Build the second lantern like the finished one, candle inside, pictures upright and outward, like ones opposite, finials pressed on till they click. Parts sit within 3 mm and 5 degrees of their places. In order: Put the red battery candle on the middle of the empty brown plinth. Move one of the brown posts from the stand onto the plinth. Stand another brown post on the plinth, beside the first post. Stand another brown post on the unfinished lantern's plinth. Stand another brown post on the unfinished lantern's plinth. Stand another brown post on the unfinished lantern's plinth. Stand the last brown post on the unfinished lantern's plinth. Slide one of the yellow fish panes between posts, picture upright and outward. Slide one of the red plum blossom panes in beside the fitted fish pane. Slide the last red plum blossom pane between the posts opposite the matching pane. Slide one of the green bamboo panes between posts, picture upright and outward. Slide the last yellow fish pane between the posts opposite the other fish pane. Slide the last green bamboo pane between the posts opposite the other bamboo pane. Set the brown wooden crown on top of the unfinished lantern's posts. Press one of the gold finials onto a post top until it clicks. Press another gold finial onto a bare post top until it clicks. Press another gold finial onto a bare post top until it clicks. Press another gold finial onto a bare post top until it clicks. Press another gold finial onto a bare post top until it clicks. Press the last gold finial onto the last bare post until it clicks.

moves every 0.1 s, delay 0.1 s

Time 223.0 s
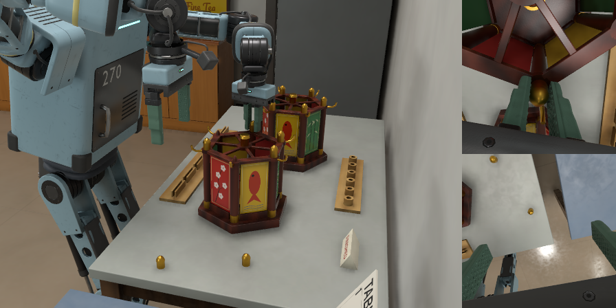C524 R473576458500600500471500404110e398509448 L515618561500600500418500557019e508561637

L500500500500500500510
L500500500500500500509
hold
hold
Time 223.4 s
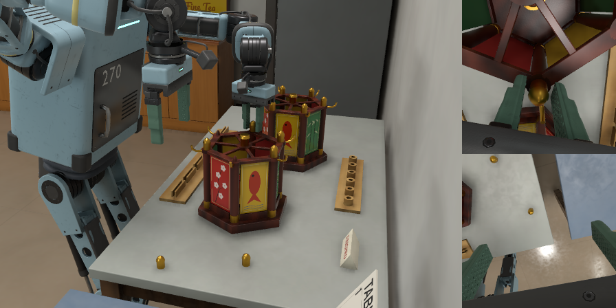C524 R473576458500600500471500404110e398509448 L515618561500600500418500557028e508561637

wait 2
L500485500
L500472500
L500478500
L499493500501500500500
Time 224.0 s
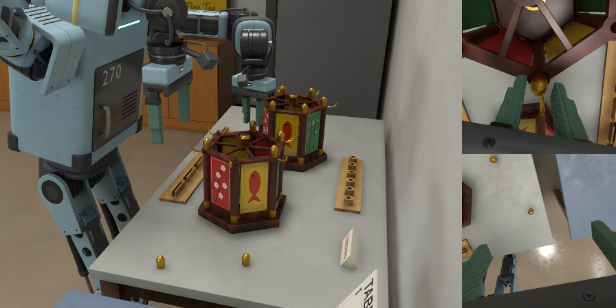C524 R473576458500600500471500404110e398509448 L515612561500600499418500557028e509558637

hold
hold
L500501500500500500472
hold
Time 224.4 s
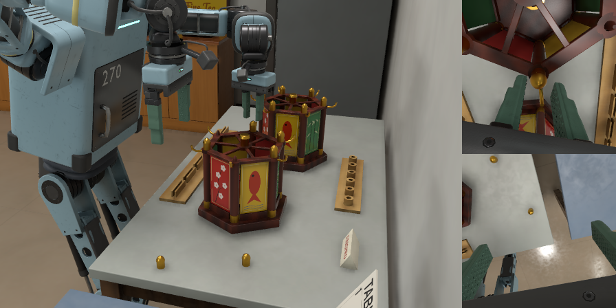C524 R473576458500600500471500404110e398509448 L515610561500600500418500557028e509557637

hold
hold
hold
hold
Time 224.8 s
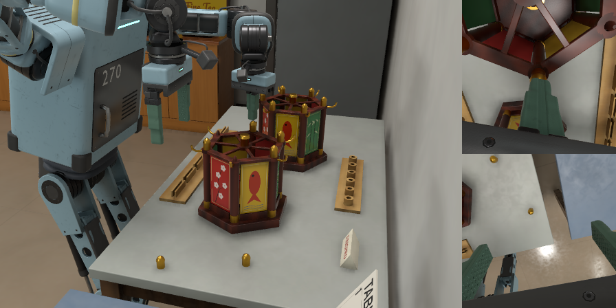C524 R473576458500600500471500404110e398509448 L515610561500600500418500557000e509557637

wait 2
L500504500
L500508500
L500511500
L500512500
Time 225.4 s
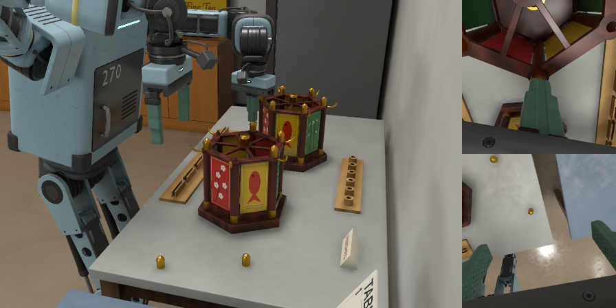C524 R473576458500600500471500404110e398509448 L515611561500600500418500557000e509558637

L500515501
L500517501
hold
L500515501
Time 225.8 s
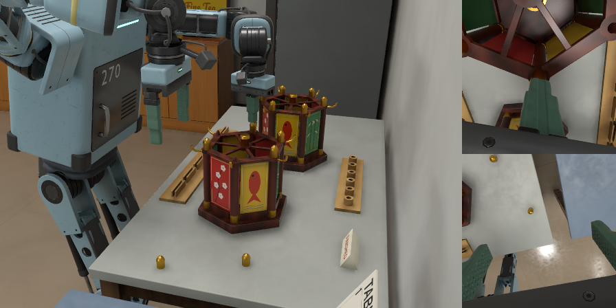C524 R472576458500600500471500404110e398509448 L515612560501600499418501557000e508558637

L500507502
L500499502
L501498501
L500498500
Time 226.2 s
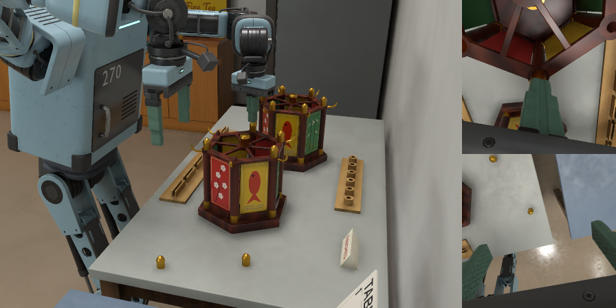C524 R473577458500600500471500404110e398509448 L515612561500600500418500557000e509558637

L499498500
hold
R498503499500499500460
R488510495500497500460
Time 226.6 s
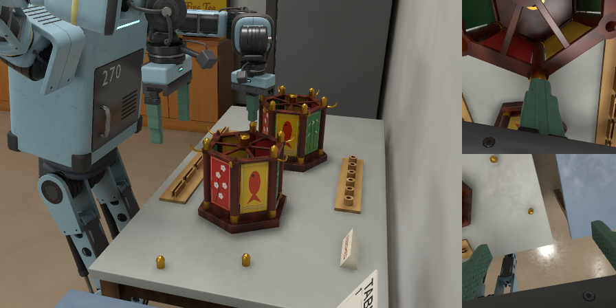C524 R473576458500600500471500404100e397509448 L515611561500600500418500557000e509558637

R476518490500494500460
R466526486500491500460
R461531485500489501465
R461535485500489501500
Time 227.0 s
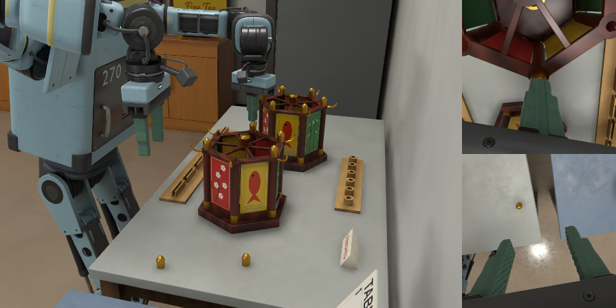C524 R459586453500600500483500401043e384520441 L515611561500600500418500557000e509558637

R464535487500489501500
R474528492500492500500
R484519495500495500500
R488515497500496501500e489528498
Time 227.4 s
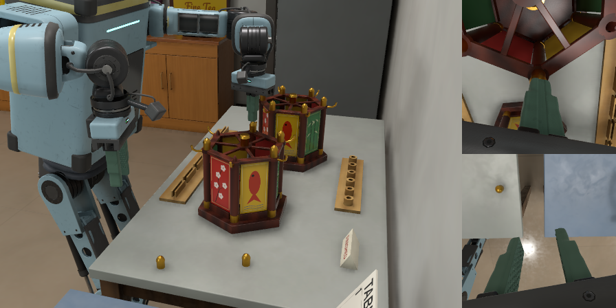C524 R449598449501600500495501400036e373536437 L515611561500600500418500557000e509558637

R489515497500496501500e490515500 Le500499500
R489515497499496501500
R488522496499495501500e492487504
R487535497500492500500e492491503
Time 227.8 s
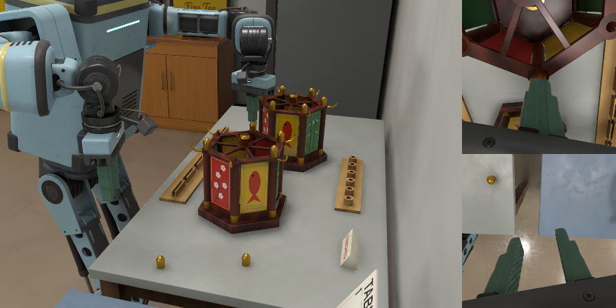C524 R444606447500600500503500400036e368541438 L515611561500600500418500557000e509558637

R493546500500489500500e500511498
R507547506500488500500e509547493
R520545512501489501500
R531534514500490500500e526581501
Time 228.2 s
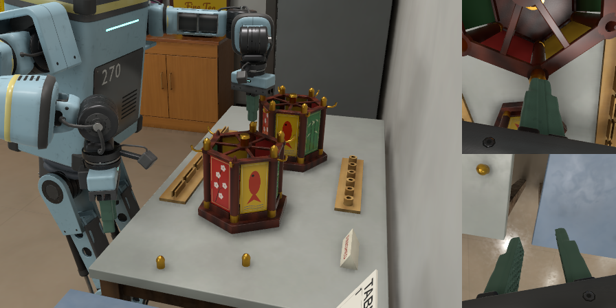C524 R444623449500600501518501402036e369549436 L515612561500600500418500557000e508558637

R536524515499491500500e533568506
R541521517499490500500e542558511
R544522519500489500500
R548517519500489500500
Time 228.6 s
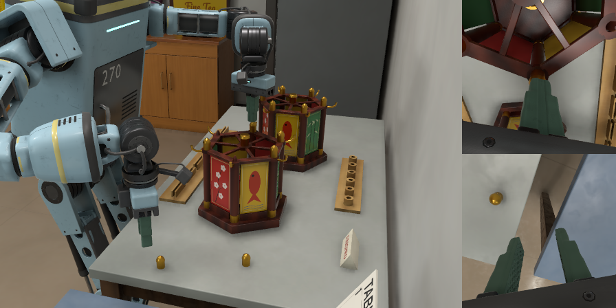C524 R461634456500600500532500405036e383580439 L515611561500600500418500557000e508558637

R547518519500489500500
R547515519500488500500
R546514519500488500500
R547515519500489499500
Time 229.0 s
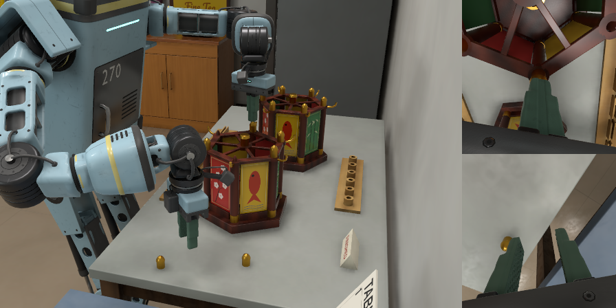C524 R484641465499600500550501414036e409596449 L515611561500600500418500557000e508557637

R547517518500489499500
R546520517499489499500
R542522516499490499500
R532524514500494500500
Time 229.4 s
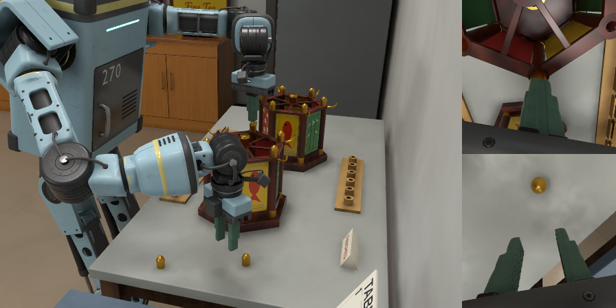C524 R504650473500600500564500423036e428599460 L515611561500600500418500557000e508557637

R521522509
R510514504
hold
hold
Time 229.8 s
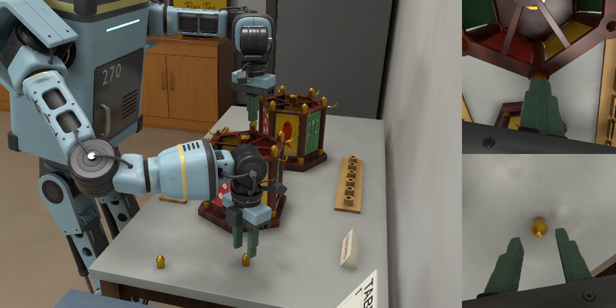C524 R510655476499600500565500424036e433600466 L515611561500600500418500557000e508557637

hold
hold
R501501500
R504506502
R507512504
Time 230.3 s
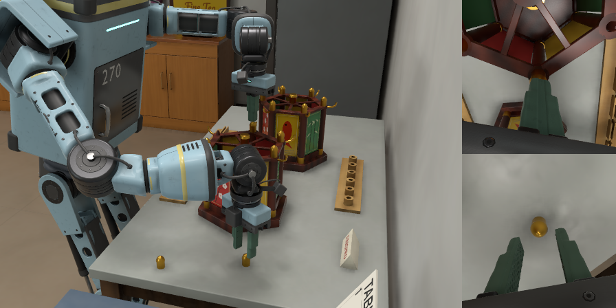C524 R510656476500600500565500424036e433600466 L515611561500600500418500557000e508558637

R506517504
R502519502
R500517500
R499513500
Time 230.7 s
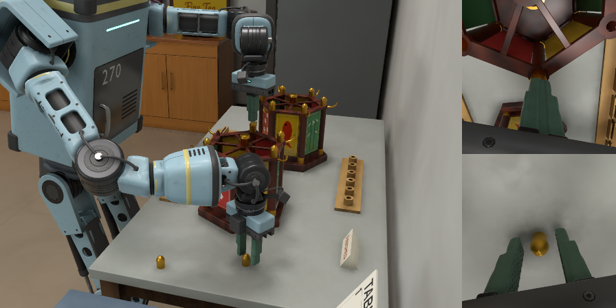C524 R512662477500600500565500424036e435602469 L515611561500600500418500557000e508558637

R500507500
hold
R499505500500500500500
hold
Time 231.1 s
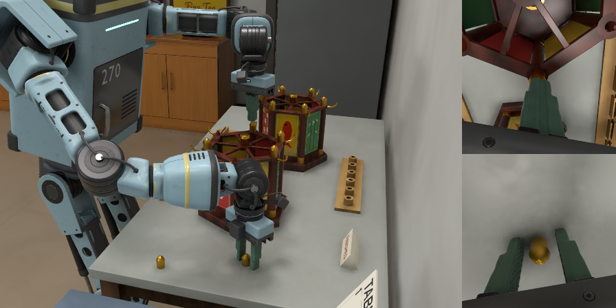C524 R512665477500600500565500424036e435602470 L515611561500600500418500557000e508558637

hold
R499505500500500501464
hold
hold
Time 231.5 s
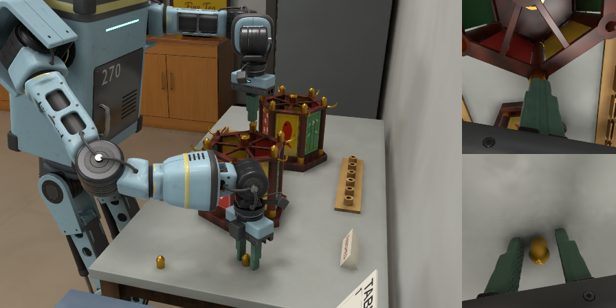C524 R512665477501600500565500424029e435602470 L515611561500600500418500557000e508558637

hold
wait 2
R499499500
R499490500
R500471500500500500500
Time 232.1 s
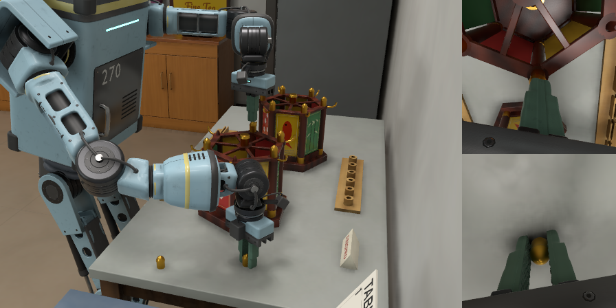C524 R512665477500600500565500424019e435603470 L515611561500600500418500557000e508558637

R501454500
R501446502500499500500
R500444504500497500500
R498445512500495500500
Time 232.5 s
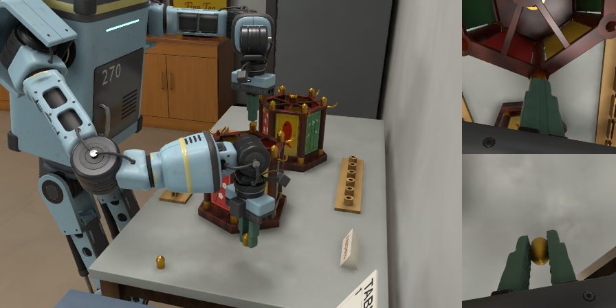C524 R512647477501600500565499424019e435598465 L515611561500600500418500557000e508557637

R496447521501494501500e508479490
R495450528501493501500e511468487
R494452531500493500500e511460486
R494453534500493500500e512458490
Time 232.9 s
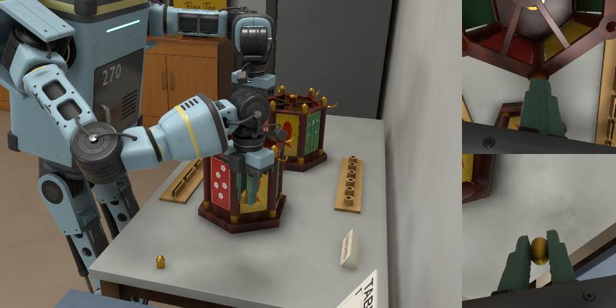C524 R510622487501600500573499431019e440583459 L515611561500600500418500557000e508558637

R492460537501493500500e513461496
R491473543501493500500e513467501
R490486546501493500500e514473505
R491503539501495501500e511489507
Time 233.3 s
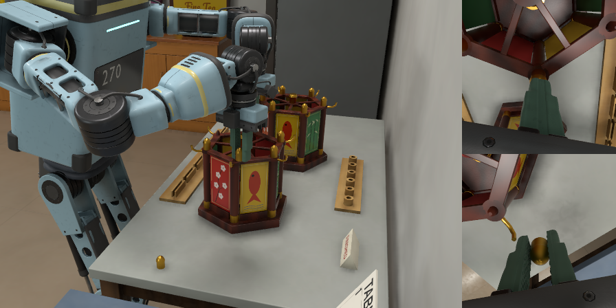C524 R505607504501600499580498440019e445569459 L515611561500600500418500557000e508558637

R494512527501497500500e507502507
R498510514
hold
R500501500
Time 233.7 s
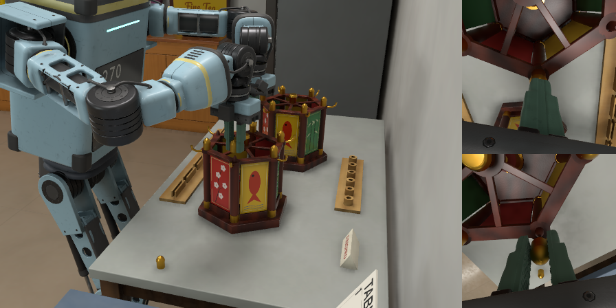C524 R503610513501600500582499443019e447569461 L515611561500600500418500557000e508558637

hold
hold
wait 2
R500500499500499501500
R500504499
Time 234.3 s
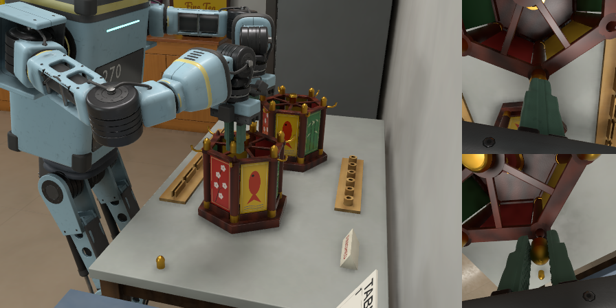C524 R503610513501600500582499443019e447570461 L515611561500600500418500557000e508558637

R500509500
R500508500
hold
hold
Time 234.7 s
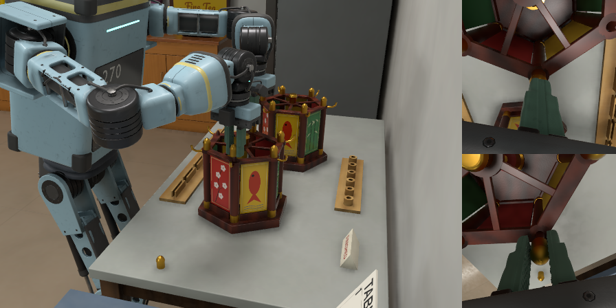C524 R503613513500600500583500444019e447571461 L515611561500600500418500557000e508558637

R499500500500500500510
R499500500500500500509
hold
hold
